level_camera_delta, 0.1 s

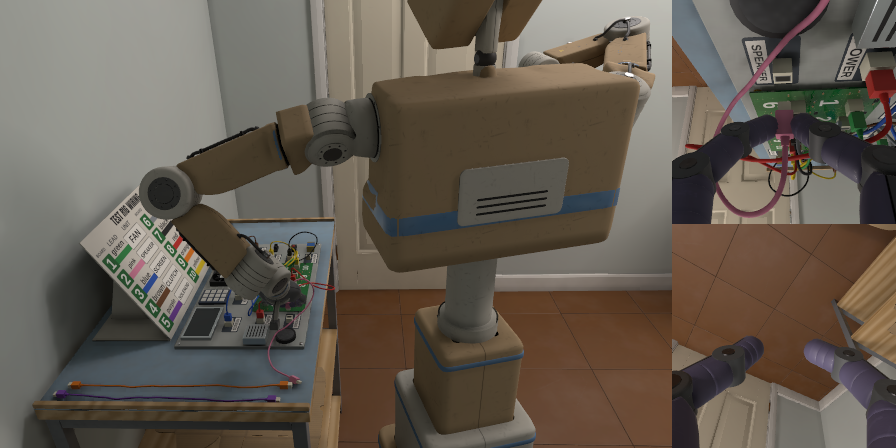R 437 540 1277, -7 98 16, -89 0 -45, 26, tips 0 -21 146, 0 21 147. L -147 705 1007, 4 76 65, -100 0 6, 6, tips 0 12 146, 0 -11 146. Base. Camera 772, -2 45 89, 100 5 0

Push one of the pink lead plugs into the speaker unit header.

R500500500500500500501t500499500i500501500 L500500500500500500494t500487494i500521489 B500500500
